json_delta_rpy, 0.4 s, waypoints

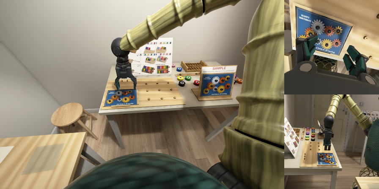R 614 -7 903, -1 0 -100, -10 -99 0, 88. Camera 130 -16 1300, 70 -13 -70, -19 -98 0

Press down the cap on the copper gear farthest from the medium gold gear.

{"arm": {"position": {"x": 7.8, "y": 14.0, "z": 29.4}, "grip": 1.00}}
